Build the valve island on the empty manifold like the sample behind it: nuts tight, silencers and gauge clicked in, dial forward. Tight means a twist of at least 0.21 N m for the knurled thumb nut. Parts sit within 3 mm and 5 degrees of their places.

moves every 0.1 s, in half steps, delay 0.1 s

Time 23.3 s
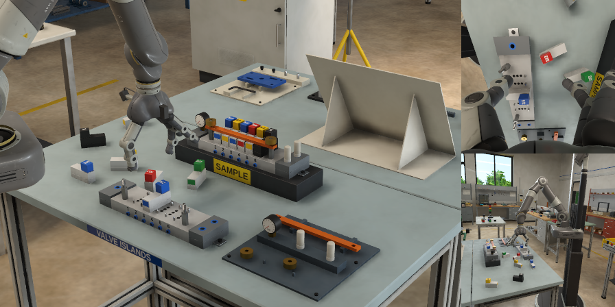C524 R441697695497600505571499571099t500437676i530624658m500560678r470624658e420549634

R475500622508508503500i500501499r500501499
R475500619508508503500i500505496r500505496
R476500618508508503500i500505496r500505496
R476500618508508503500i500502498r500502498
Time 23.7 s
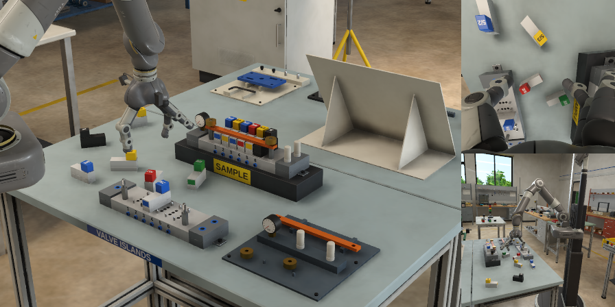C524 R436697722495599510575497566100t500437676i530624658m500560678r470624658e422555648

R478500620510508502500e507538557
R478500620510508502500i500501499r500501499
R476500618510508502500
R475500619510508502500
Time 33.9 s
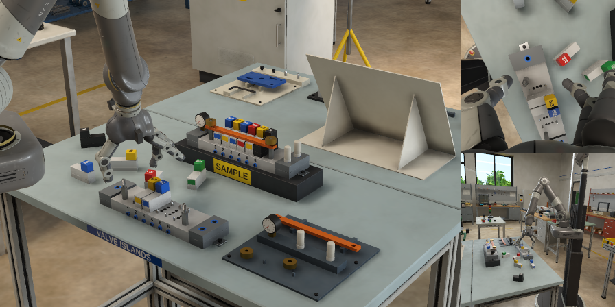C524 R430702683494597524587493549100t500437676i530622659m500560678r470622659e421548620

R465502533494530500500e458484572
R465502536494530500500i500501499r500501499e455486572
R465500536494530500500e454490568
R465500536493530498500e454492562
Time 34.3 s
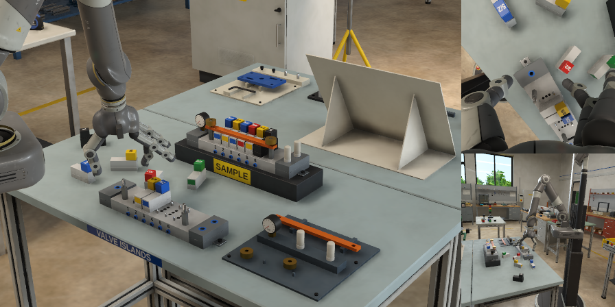C524 R422702691500598520597495525100t500437676i530624657m500560678r470624657e412545636

R465500536493532501500e454496559
R459500541493536501500e453498558
R453502547491542503500e459504555
R449502551491546503500e464508553
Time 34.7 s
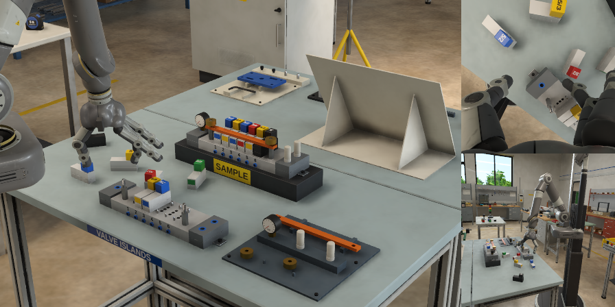C524 R413703699504599514600496499100t500437676i530624657m500560678r470624657e402544649

R441502560490552504500
R434504567490558507500
R434506567490558507500
R441506560491554508500
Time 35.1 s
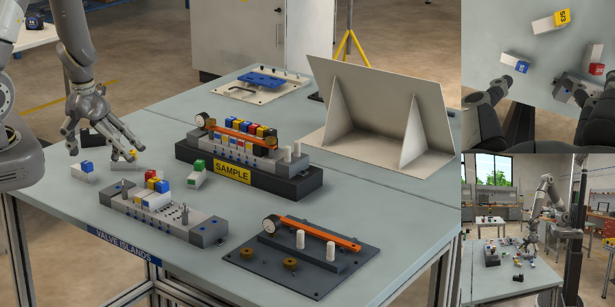C524 R400703712504600505591498459100t500437676i530624657m500560678r470624657e394546662

R457510545496542507500
R471514530497526506500
R484516515498514504500
R494514508
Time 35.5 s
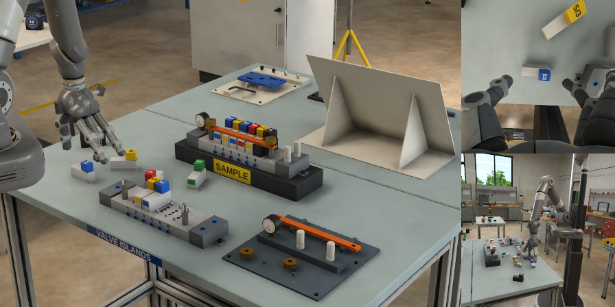C524 R391706721500600500576499435100t500437676i530624657m500560678r470624657e390551671

hold
hold
hold
hold
hold
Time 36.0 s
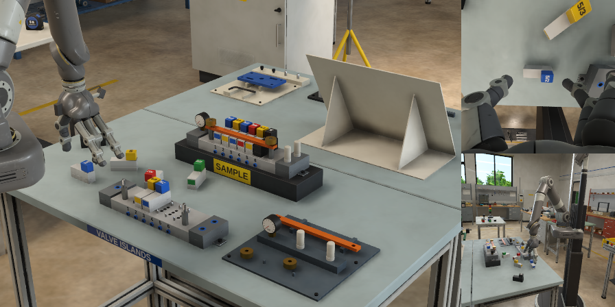C524 R391707722500600500576500435100t500437676i530624657m500560678r470624657e390552673

R499520499t500505500m500494500
R499542496t500512500m500487500
R499552499m500487500
R500548500t500509500m500487500
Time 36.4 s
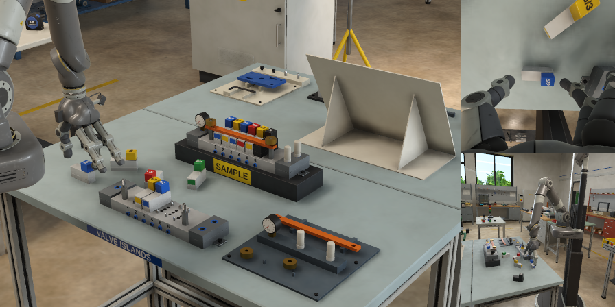C524 R391712721500600500576500435091t500441676i530624657m500555678r470624657e390555676

R500534500501502499500t500505500m500495500
R499518499t500507500m500495500
R499508499t500501500m500498500
Rt500506499i500496503m500488498r500496503
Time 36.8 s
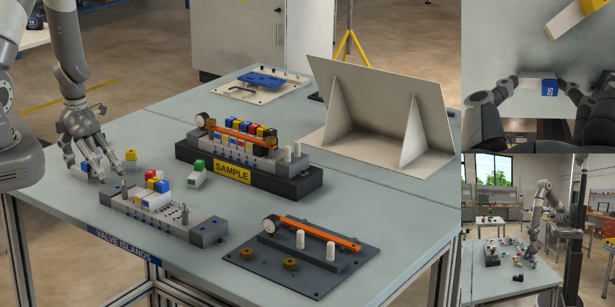C524 R390720722500600500575500434072t500450676i530624657m500545678r470624657e390560682

Rt500512499i500493506m500477496r500493506
Rt500517498i500492506m500472494r500492506
Ri500492506m500474495r500492506
Rt500520497i500492506m500472494r500492506
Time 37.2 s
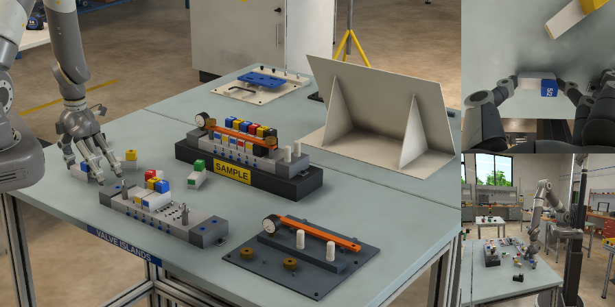C524 R390720721500600500575500434068t500450676i530617663m500542677r470617663e390560682

Ri500492505r500492505
Ri500492505r500492505
Ri500492505r500492505
Ri500492504r500492504
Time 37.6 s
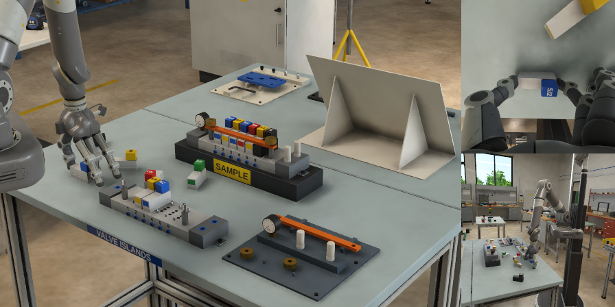C524 R390720721500600500575500434068t500451676i530609668m500542678r470609668e390560682

R500498500i500492504r500492504
R500490500i500493504r500493504e509494489
R500476500
R501456499i500496503m500472493r500496503
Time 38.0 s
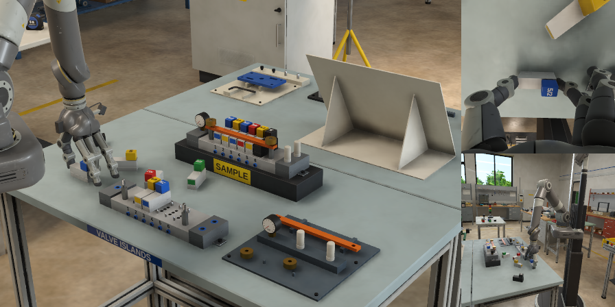C524 R390719722500600500575500434068t500451676i530599674m500542678r470599674e390560681

R500438500i500496502r500496502
R500418500
R502402496500498500500
R510396488500490500500
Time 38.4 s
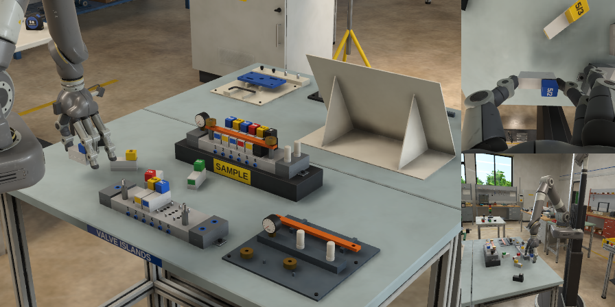C524 R391703722501600501575500434068t500451676i530595676m500542678r470595676e389551672

R521406478499478501500
R541442462499460501500
R557478444499444501500
R564496437499436501500
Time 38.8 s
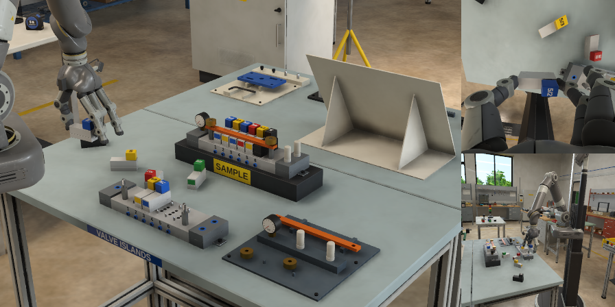C524 R397687715501600501588500453068t500451676i530595676m500542678r470595676e388541655

R564500437499436501500
R562500437497436500500
R562498437499436499500e527494456
R563500436500436500500
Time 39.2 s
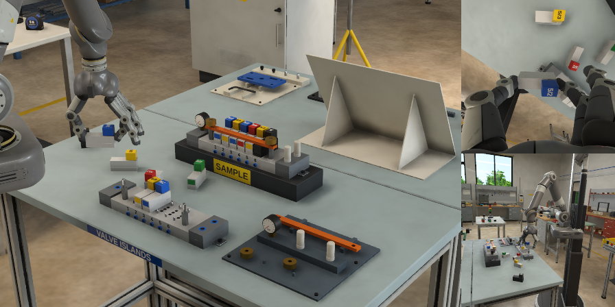C524 R411687701500600500600500500068t500451676i530595676m500542678r470595676e394539645

R564500437500436500500
R564500437497436500500
R563500438499436499500
R560510438500438500500
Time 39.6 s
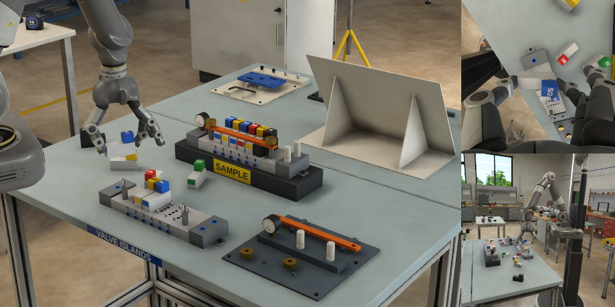C524 R425687687500600500588500548068t500451676i530595676m500542678r470595676e399538635

R556526442499444499500
R537556463499464499500
R515580486499484499500
R503574497499494499500
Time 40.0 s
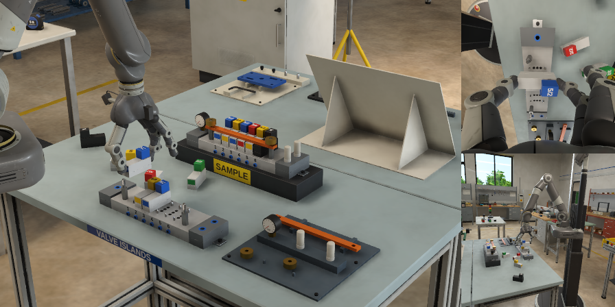C524 R435696677500600500567500574068t500451676i530595676m500542678r470595676e408542630

R500554500
R499534499
R497520500
R499508501500500500500
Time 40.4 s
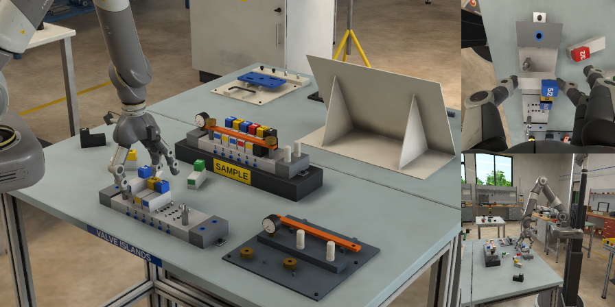C524 R435707677500600500566500576068t500451676i530595676m500542678r470595676e417548638

hold
hold
hold
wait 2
R501500499
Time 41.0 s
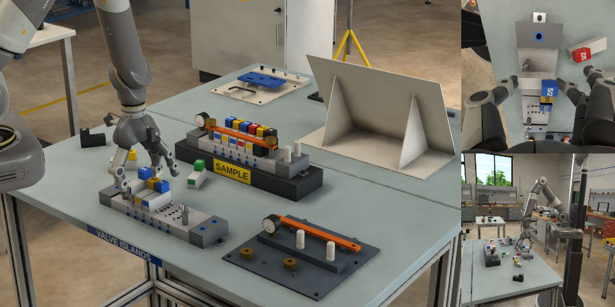C524 R435708677500600500565500576068t500451676i530595676m500542678r470595676e418549639

R503502497
R506506497
R506508497
R503510497
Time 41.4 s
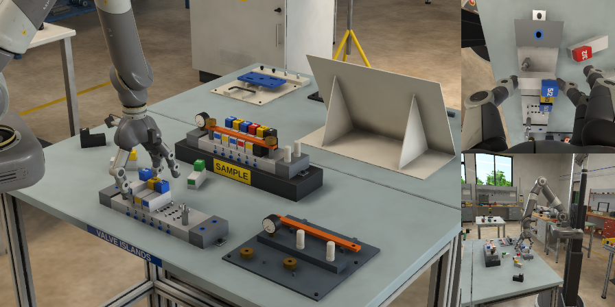C524 R436709677500600500565500576068t500451676i530595676m500542678r470595676e419550639

R501510499
R500510500
R500510500
R500510500
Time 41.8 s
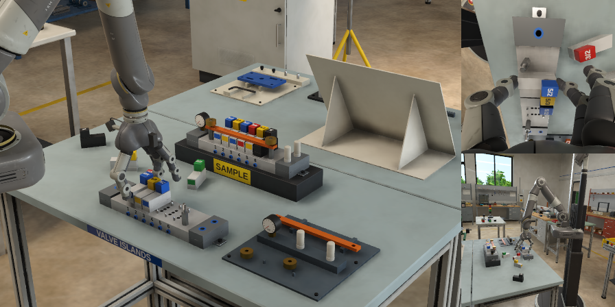C524 R436711676500600500566500576068t500451676i530595676m500542678r470595676e420551641

R500510500
hold
hold
R500504500t500514498m500479496
